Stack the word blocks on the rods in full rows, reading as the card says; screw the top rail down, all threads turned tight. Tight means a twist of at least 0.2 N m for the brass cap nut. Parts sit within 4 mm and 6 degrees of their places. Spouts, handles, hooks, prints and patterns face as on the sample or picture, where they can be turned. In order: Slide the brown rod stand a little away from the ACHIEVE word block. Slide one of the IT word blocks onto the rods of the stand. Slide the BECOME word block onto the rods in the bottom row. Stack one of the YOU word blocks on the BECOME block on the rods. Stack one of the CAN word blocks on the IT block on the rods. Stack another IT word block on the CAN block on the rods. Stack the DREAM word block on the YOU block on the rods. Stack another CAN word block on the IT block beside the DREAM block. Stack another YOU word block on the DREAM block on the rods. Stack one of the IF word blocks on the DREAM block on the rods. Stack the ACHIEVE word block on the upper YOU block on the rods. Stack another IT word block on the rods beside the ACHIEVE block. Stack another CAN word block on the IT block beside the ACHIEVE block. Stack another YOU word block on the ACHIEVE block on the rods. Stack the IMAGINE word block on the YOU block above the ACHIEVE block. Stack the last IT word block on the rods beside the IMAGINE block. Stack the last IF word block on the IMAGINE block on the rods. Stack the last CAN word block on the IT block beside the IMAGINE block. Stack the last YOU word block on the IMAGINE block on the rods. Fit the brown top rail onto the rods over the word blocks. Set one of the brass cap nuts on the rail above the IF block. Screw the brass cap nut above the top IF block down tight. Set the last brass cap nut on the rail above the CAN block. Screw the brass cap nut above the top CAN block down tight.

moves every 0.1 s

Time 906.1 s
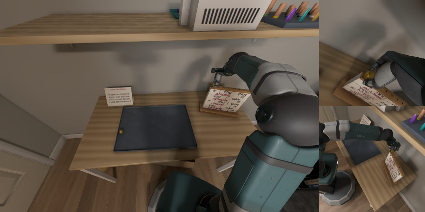C549 R593609390500600500528500596017t514525625i516568626m506545572e564544277 E526549

Rt486505500i514495500
Rt487508500i512493500
Rt494508499i505492499
Rt502509500i499492499
Rt507509499i495491498
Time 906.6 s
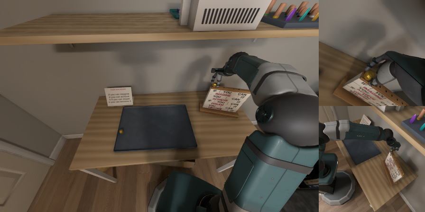C549 R593609390500600500528500596004t499533625i530559626m506545572e564544277 E526549

Rt508506500
Ri496495499
Rt507504500i495495499
Rt508504499i494496498
Rt510503499i494496498
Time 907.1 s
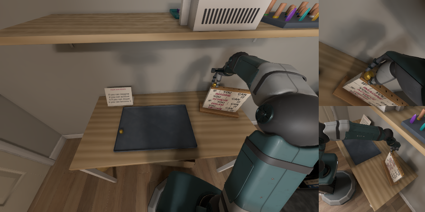C549 R593609390500600500528500596005t502533625i526560627m506545572e564544277 E526549

Rt511504499i494496498
Rt511505499i494495498
Rt510507498i494494498
Rt509508498
Rt504500499i497500499
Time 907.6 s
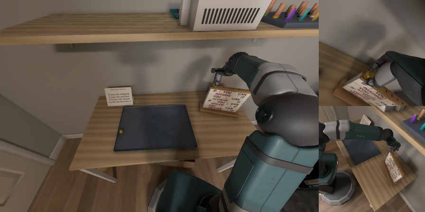C549 R593609390500600500528500596011t513528625i517564626m506545572e564544277 E526549

Rt502497500i498503500
Rt501496500i499504500
Rt498497500i502503500
Rt492499500i508501500
Rt487504500i513497500
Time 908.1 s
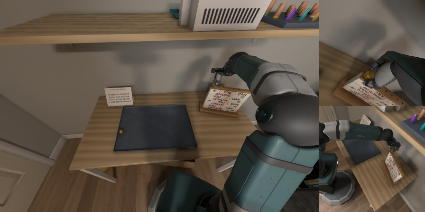C549 R593609390500600500528500596017t511524625i518568626m506545572e564544277 E526549

Rt486507500i513493500
Rt491508500i508492500
Rt499509499i501492499
Rt506510499i496491498
Rt508509499i495491498
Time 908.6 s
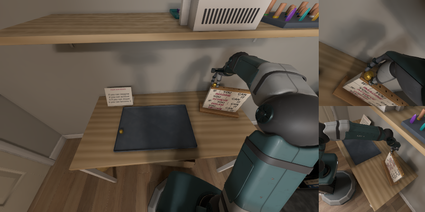C549 R593609390500600500528500596002t500534625i529558626m506545572e564544277 E526549

Rt507504500i496494499
R500500500t508504500i496495498
Rt508503500i495496498
Rt509503499i494496497
Rt510504499i493496498
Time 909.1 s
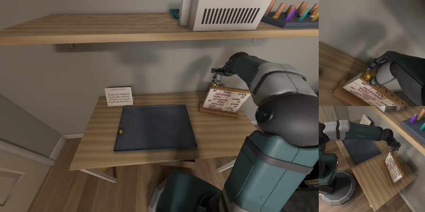C549 R593609391500600500528500596006t503532625i525560626m506545572e564544277 E526549

Rt511505499i494495498
Rt511506498i494494498
Rt510507498i495493498
Rt509508498
Rt504499500i498501500
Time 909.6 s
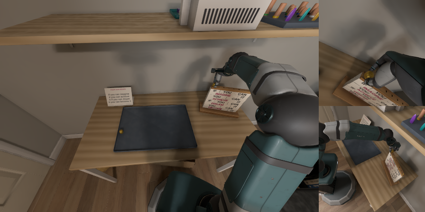C549 R593609391500600500528500596011t513528625i515564626m506545572e564544277 E526549

Rt502496500i500504500
Rt500496500i501504500
Rt495498500i506502500
Rt488502500i511499500
Rt485506500i514494500
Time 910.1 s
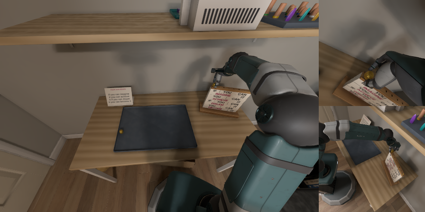C549 R593609390500600500528500596017t512524625i519568626m506545572e564544277 E526549

Rt488508499i510493499
Rt496508499i504492499
Rt503509500i497492499
Rt507509500i495491499
Rt508505500
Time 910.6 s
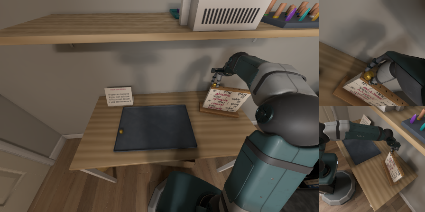C549 R593609390500600500528500596002t500534625i529558626m506545572e564544277 E526549

Ri496495498
Rt508504500i496495498
Rt509504499i495496497
Rt510504499i494496498
Rt511504499i493496498
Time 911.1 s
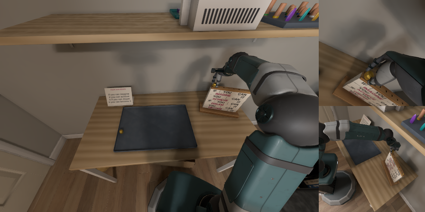C549 R593609390500600500528500596006t504532625i525561626m506545572e564544277 E526549

Rt511505498i493495498
Rt511506498i494494498
Ri496493498
Rt504500500i497500500
Rt502497500i499503500
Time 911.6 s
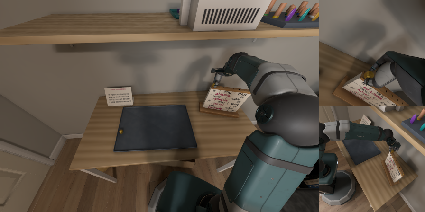C549 R593609391500600500528500596012t514528625i515564626m506545572e564544277 E526549

Rt501496500i500504500
Rt497497500i503503500
Rt491500500i509500500
Rt486504500i513496500
Rt487508500i513493500
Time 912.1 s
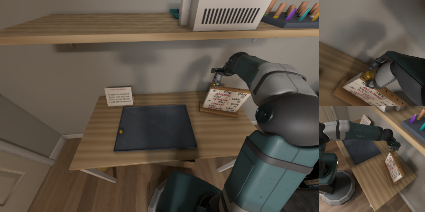C549 R593609390500600500528500596016t506525625i524567627m506545572e564544277 E526549

Rt493508499i507493499
Rt501509500i500492499
Rt506509499i495491498
Rt507508499i495492498
Rt507505500i496495499
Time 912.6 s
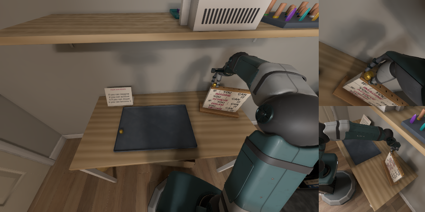C549 R593609390500600500528500596002t501534625i529558626m506545572e564544277 E526549

Rt507504500
Rt508503499i495496498
Rt509503499i494496498
Rt510504499i493496498
Rt511505499i494495498
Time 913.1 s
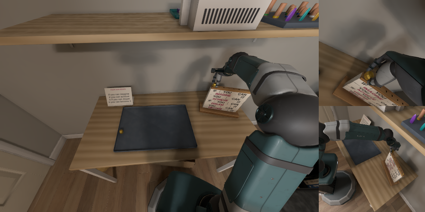C549 R593609391500600500528500596008t505530625i523561626m506545572e564544277 E526549

Rt511506499i494494498
Rt510507498i495493498
Ri497493498
Rt503498499i498502499
Rt502496500i500505500
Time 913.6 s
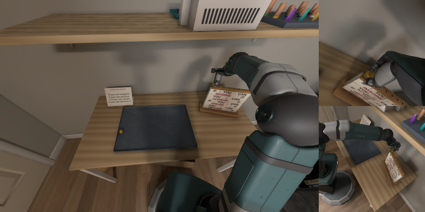C549 R593609391500600500528500596013t514527625i515565626m506545572e564544277 E526549

Rt499496500i502504500
Rt494499500i507502500
Rt488503500i512497500
Rt485507500i513493500
Rt489508500i509492500
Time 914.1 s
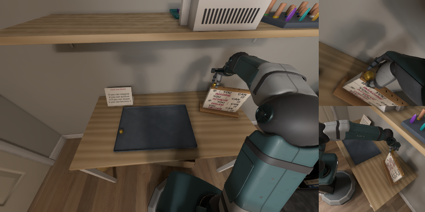C549 R593609390500600500528500596014t503527625i527565626m506545572e564544277 E526549

Rt497508499i502492499
Rt505509499i497492498
Rt508509499i495491498
Rt507505500i496494499
R500500500t507504500i496495499
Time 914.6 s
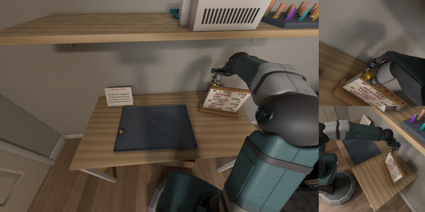C549 R593609390500600500528500596002t501535625i528558626m506545572e564544277 E526549

Rt508503500i496496498
Rt509503500i495496498
Rt510504499i494496498
Rt511504499i493496498
Rt511505498i493495497
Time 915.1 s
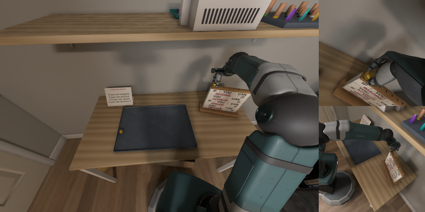C549 R593609391500600500528500596008t506530625i522562626m506545572e564544277 E526549

Rt511506498i495494498
Ri497493498
Rt504499500i497501500
Rt502496500i499504500
Rt501496500i500504500
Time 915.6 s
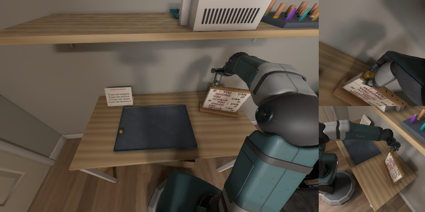C549 R593609391500600500528500596014t514527625i515565626m506545572e564544277 E526549

Rt496497500i504503500
Rt490501500i510499500
Rt486505500i514495500
Rt487508500i512493500
Rt494508500i505493500
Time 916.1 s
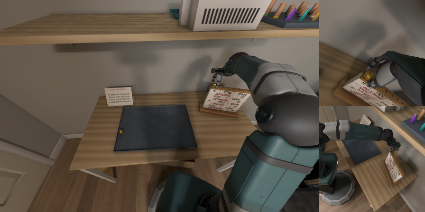C549 R593609390500600500528500596012t501528625i529564626m506545572e564544277 E526549

Rt502509500i499492499
Rt507510499i495491498
Rt508506500i495493498
hold
Rt508504499i496495498
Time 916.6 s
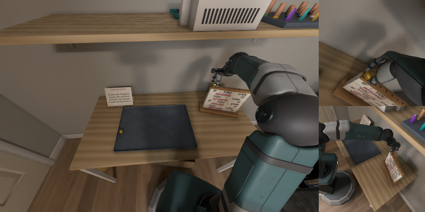C549 R593609390500600500528500596003t501534625i528558626m506545572e564544277 E526549

Rt508504499i495496498
Rt509504499i494496498
Rt510504499i494496498
Rt511505499i494495498
Rt510506498i494494498
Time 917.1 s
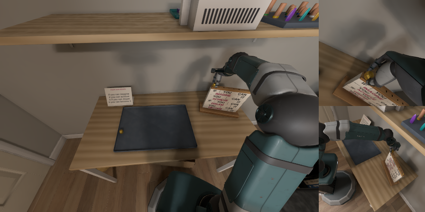C549 R593609391500600500528500596009t508529625i521562626m506545572e564544277 E526549

Rt509507498
Rt505500500i497501500
Rt503497500i499503500
Rt501496500i499505500
Rt498497499i502503499
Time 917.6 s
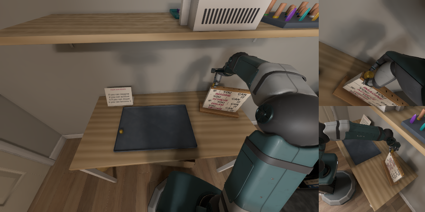C549 R593609391500600500528500596015t514526625i515566626m506545572e564544277 E526549

Rt492499500i507501500
Rt487504500i513497500
Rt486507500i514493500
Rt491508500i508492500
Rt499509499i501492499
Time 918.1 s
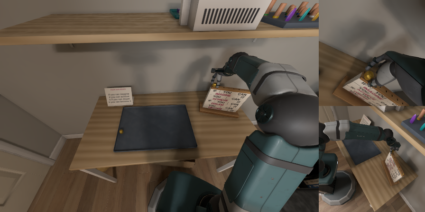C549 R593609390500600500528500596011t500528625i530563626m506545572e564544277 E526549

Rt506510499i496491498
Rt508509499i495491498
Rt508505500i496495499
R500500500t507504500i495496498
Rt508503500i495496498
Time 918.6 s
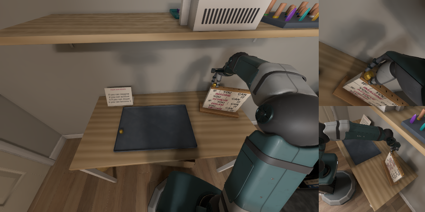C549 R593609391500600500528500596003t501534625i528558626m506545572e564544277 E526549

Rt509504499i494496498
Rt510504499i494496498
Rt511505499i494495498
Rt510506498i494494498
Rt510507498i495493498
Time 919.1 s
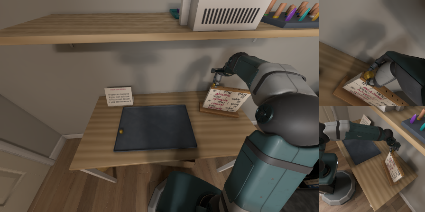C549 R593609391500600500528500596010t509529625i519563626m506545572e564544277 E526549

Ri497493498
Rt504498500i498502500
Rt502496500i499505500
Rt500496500i500504500
Rt495498500i506502500
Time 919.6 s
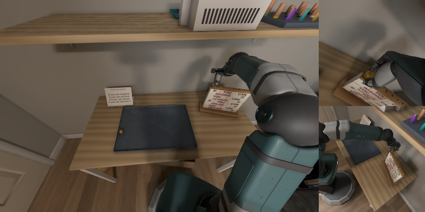C549 R593609390500600500528500596016t514525625i515567626m506545572e564544277 E526549

Rt488502500i511498500
Rt485506500i514494500
Rt489508500i511493500
Rt496508499i504493499
Rt504509499i498492498
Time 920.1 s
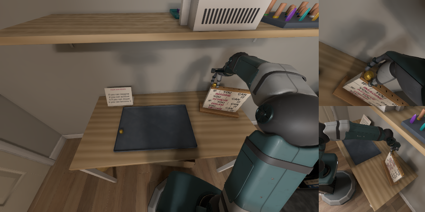C549 R593609390500600500528500596007t499531625i531561626m506545572e564544277 E526549

Rt507509499i495491498
Rt507505500i495494499
Rt507504500
Rt508504500i496496498
Rt509504499i495496498
